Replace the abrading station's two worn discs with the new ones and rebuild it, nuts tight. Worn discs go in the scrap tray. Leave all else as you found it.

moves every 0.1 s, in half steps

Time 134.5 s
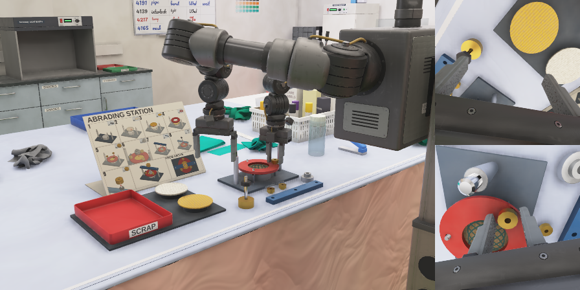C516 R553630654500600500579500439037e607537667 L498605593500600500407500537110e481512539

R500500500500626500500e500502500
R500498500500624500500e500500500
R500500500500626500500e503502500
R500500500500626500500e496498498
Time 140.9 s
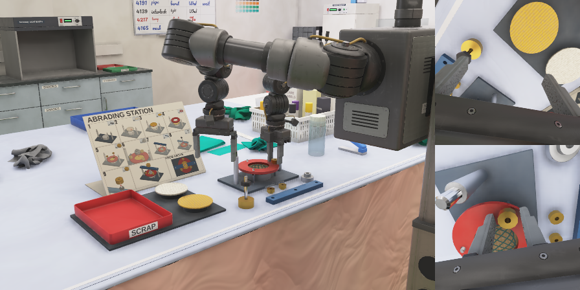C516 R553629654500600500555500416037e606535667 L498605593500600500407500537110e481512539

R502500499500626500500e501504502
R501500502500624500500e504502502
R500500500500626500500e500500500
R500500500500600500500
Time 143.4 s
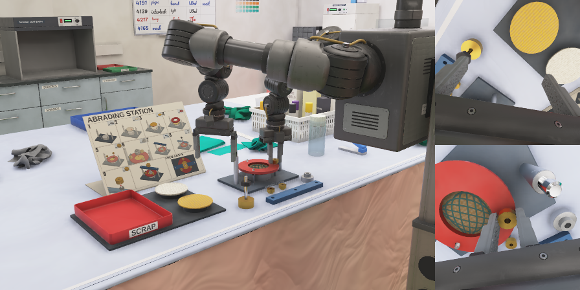C516 R553629654500600500592500539025e602523663 L498606593500600500407500537110e481513539

R500498500500374500500e501502502
R500498500500376500500e501502502
R500498500500372500500e500498500
R500498500500374500500e501500502
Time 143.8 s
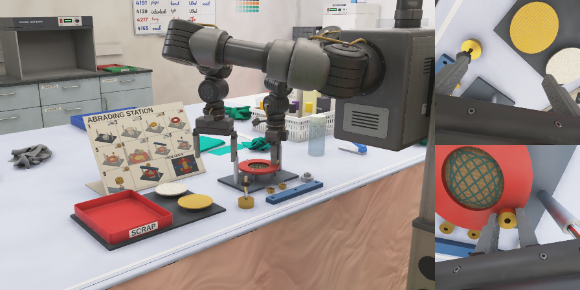C516 R553629654500600500529500596025e602523663 L498606593500600500407500537110e481513539

R500498500500374500500e501498502
R500498500500374500500e501498502
R500498500500374500500e501500502
R500498500500374500500e501500502
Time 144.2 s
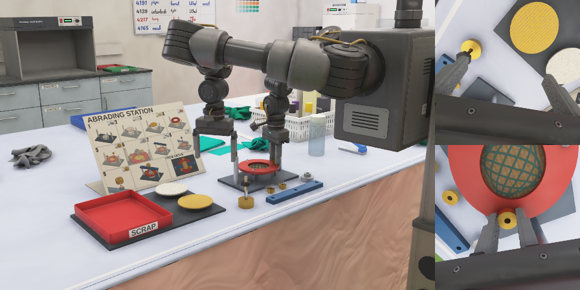C516 R553629654500600500455500589025e602523663 L498606593500600500407500537110e481513539

R500498500500374500500e499498498
R500498500500374500500e499498498
R500498500500374500500
R500498500500400500500
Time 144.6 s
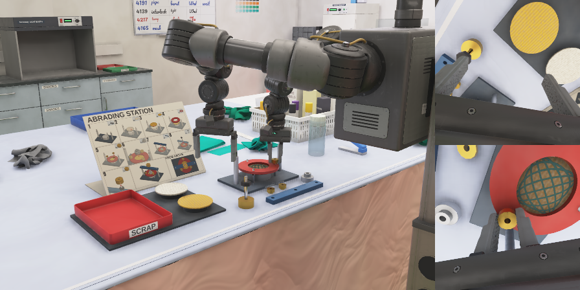C516 R553629654500600500403500523025e602522663 L498606593500600500407500537110e481513539

R500498500500446500500
R500498500500484500512
hold
hold
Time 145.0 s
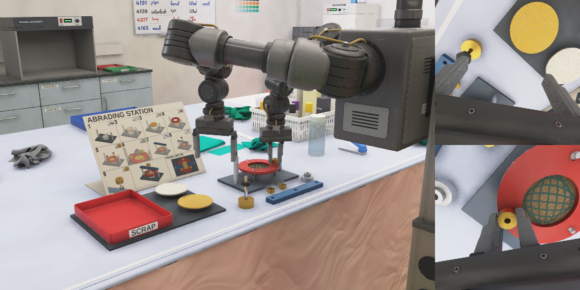C516 R553629654500600500401500488025e601520662 L498606593500600500407500537110e481513539

hold
hold
hold
R500502500500526500500
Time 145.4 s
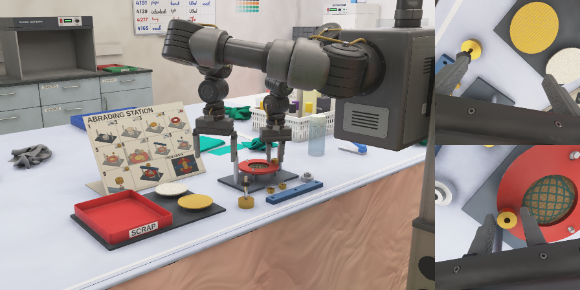C516 R553629654500600500401500489037e601520662 L498606593500600500407500537110e481513539

R500500500500572500500
R500500500500608500500
R501500502500622500500
R503502500500622500500
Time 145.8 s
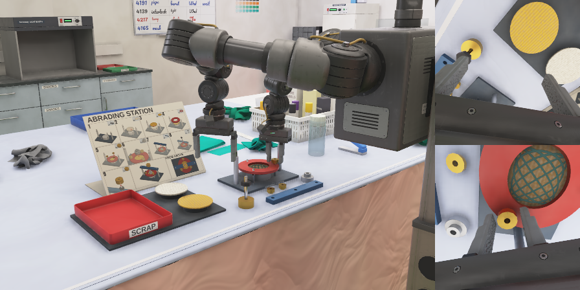C516 R553629654500600500413500549037e603525664 L498606593500600500407500537110e481513539

R500500500500624500500
R500500500500624500500
R500500500500624500500
R500500500500624500500
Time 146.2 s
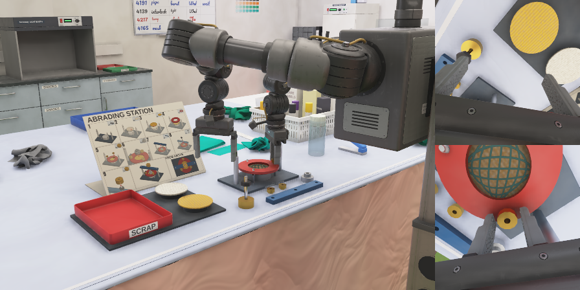C516 R553629654500600500491500600037e605532666 L498606593500600500407500537110e481513539

R500500500500622500500
R502500499502620499500e502508499
R502500499502622499500
R499498498500624500500e497498500
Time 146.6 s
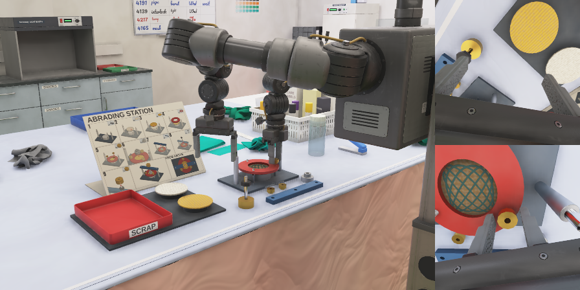C516 R553629654500600500569500572037e606535667 L498605593500600500407500537110e481512539

R500500500500624500500e500498500
R501498502500622500500e498496501
R502500499500622500500e497498500
R502502499500624500500e497504500
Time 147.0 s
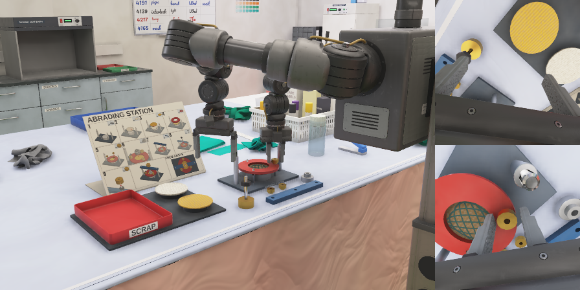C516 R553629654500600500600500495037e606535667 L498605593500600500407500537110e481513539

R499498498500622500500e500500500
R500500500500622500500e497502500
R500500500500622500500e497500500
R500498500500624500500e500498500
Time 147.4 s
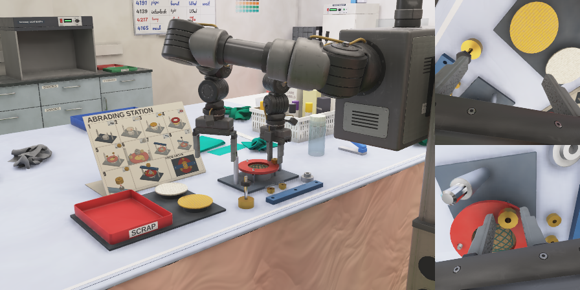C516 R553629655500600500570500428037e606535667 L498605593500600500407500537110e481512539

R502500499500622500500e497502500
R500500500500600500500
R500500500500554500500
hold
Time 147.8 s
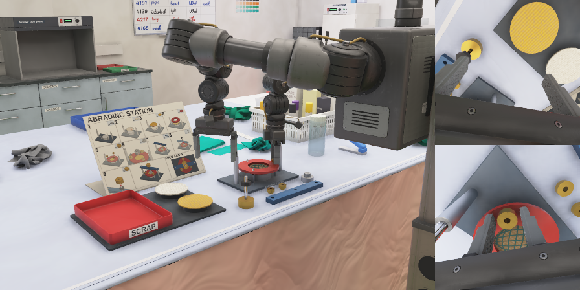C516 R553629654500600500511500401037e607536667 L498606593500600500407500537110e481512539

hold
hold
R500500500500500500477
hold
hold
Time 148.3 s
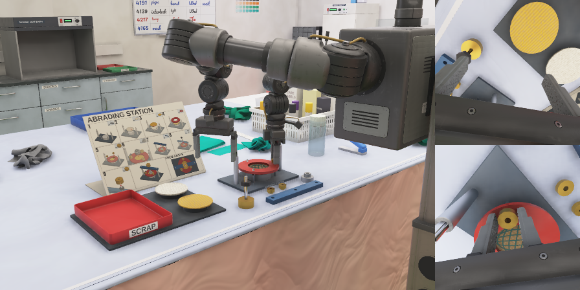C516 R553629654500600500511500401025e607536667 L498605593500600500407500537110e481512539

hold
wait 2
R500500500500492500500
R500500500500454500500
R500498500500412500500
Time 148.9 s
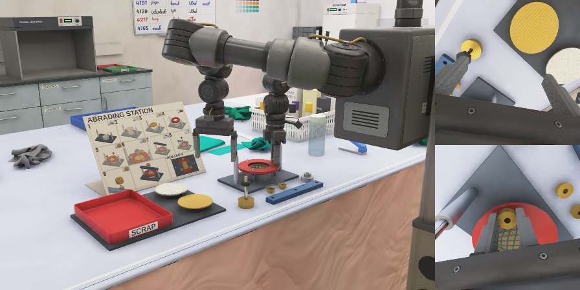C516 R553629654500600500522500403025e607536667 L498605593500600500407500537110e481512539

R500498500500388500500e494466495
R500498500500384500500
R500498500500382500500
R500498500500382500500
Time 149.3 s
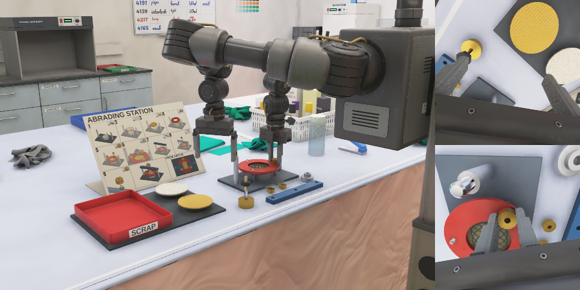C516 R553629654500600500585500448025e605530666 L498606592500600500407500537110e481513539

R500498500500382500500
R500498500500384500500e488468491
R500498500500382500500
R500498500500384500500
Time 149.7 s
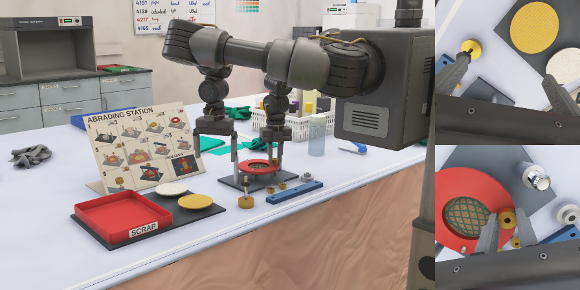C516 R553629654500600500597500526025e602524664 L498606593500600500407500537110e481513539

R500498500500382500500e498490497
R500498500500384500500e500498500
R500498500500384500500e501498502
R500498500500384500500e499496498
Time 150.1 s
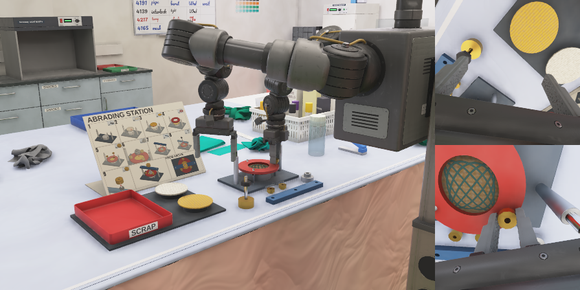C516 R553629654500600500547500588025e602522663 L498605593500600500407500537110e481512539

R500498500500384500500e498500497
R500498500500382500500e501500502
R500498500500380500500e499500498
R500498500500384500500e499498498
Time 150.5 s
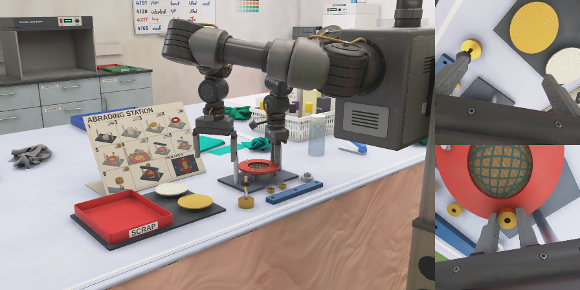C516 R553629654500600500478500597025e602522663 L498605593500600500407500537110e481513539

R500498500500382500500e501500502
R500498500500382500500e499496498
R500498500500382500500e500498500
R500498500500390500500
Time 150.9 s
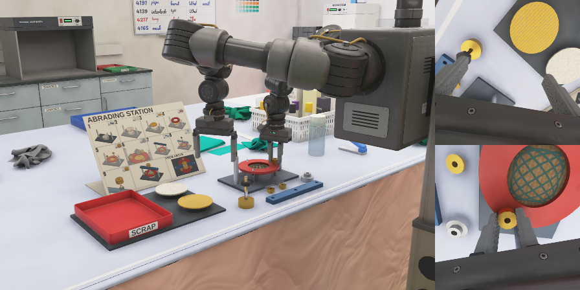C516 R553629654500600500414500551025e602522663 L498606593500600500407500537110e481513539

R500496500500426500500
R500496500
hold
hold
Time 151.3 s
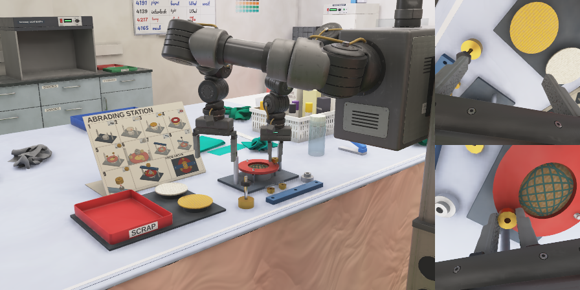C516 R553628654500600500401500511025e601520663 L498605593500600500407500537110e481513539

hold
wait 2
R500480500500520500500
R502464499500544500500
R508464491500576500500
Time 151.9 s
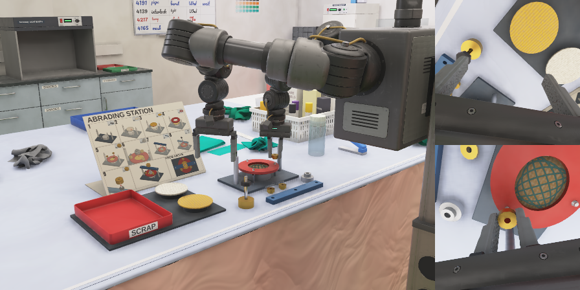C516 R553624654500600500405500530025e602518663 L498606593501600500407500537110e481513539

R518480481500600500500
R527500470500614500500
R534514465500616500500
R536522458499616498500
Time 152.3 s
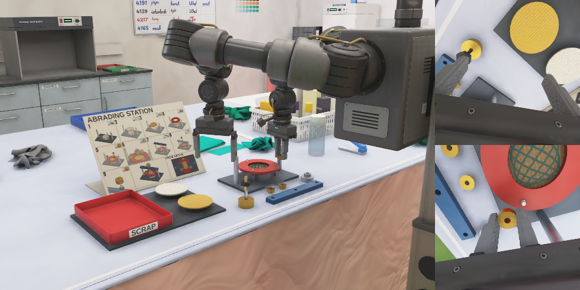C516 R558624648500600500453500588025e607523667 L498606593501600500407500537110e481513539

R536522458499618498500
R536522458500618500500
R534524462500616500500
R532536466500614500500
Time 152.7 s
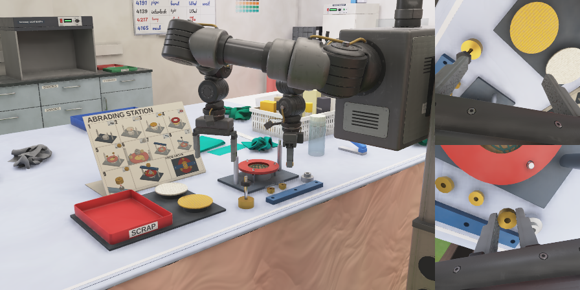C516 R565629640500600500532500595025e610532670 L498605593501600500407500537110e481513539

R527550472500606500500
R515562484500584500500
R506568491500562500500
R500552497500534500500
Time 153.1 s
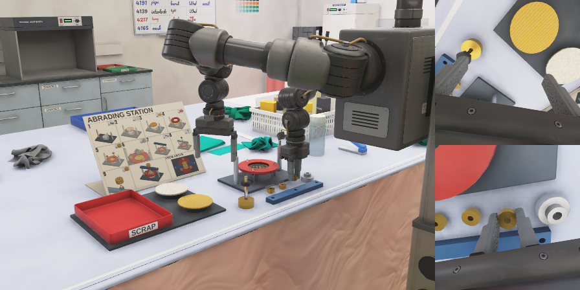C516 R568642637500600500576500564025e612545669 L498605593500600500407500537110e481513539

R500534500
hold
R500504500500500500515
hold
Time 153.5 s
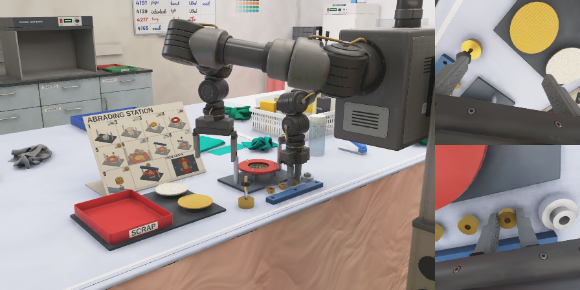C516 R568644637500600500578500562025e612548668 L498605593500600500407500537110e481513539

hold
hold
hold
hold
R502466499500506500500e496472505
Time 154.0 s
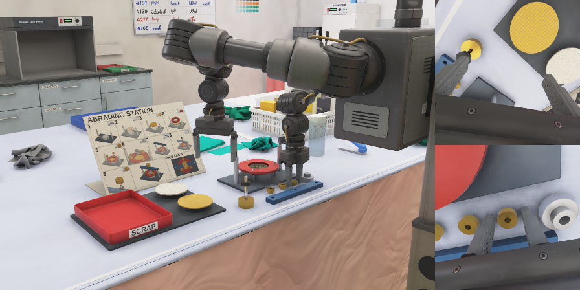C516 R568644637500600500578500562040e612548668 L498606593500600500407500537110e481513539

R500432500500516500500e500444513
R498412501500550500500e497424512
R497416500500584500515e492416506
R484428502500604500500e482428496
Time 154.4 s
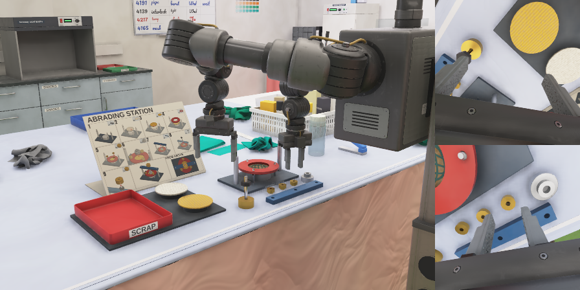C516 R567627637499600500597501525040e611535670 L498606593500600500407500537110e481513539

R466442505499608498500e479442488
R444464509499608498500e468466477
R427480512499610498500e455476464 Le500500500
R415490514500610500500e450494460
